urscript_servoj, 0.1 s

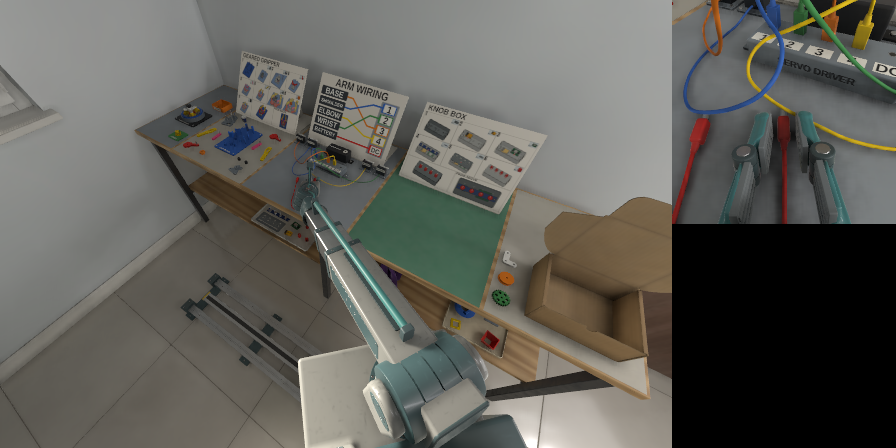R joints -14 76 77 88 -64 -29 -106, 836 97 819, 88 -23 -42, -26 -97 0, 20. Torso joints 579. Base. Camera 29 156 1561, 60 -11 -79, -19 -98 0
servoj([-0.2498, 1.3228, 0.077, 0.088, -1.1137, -0.5144, -1.8484])
rq_move(202)
set_torso([0.579])
set_base([0.000, 0.000, 0.0000])

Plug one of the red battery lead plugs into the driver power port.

servoj([-0.2477, 1.3237, 0.078, 0.090, -1.1131, -0.5122, -1.8511])
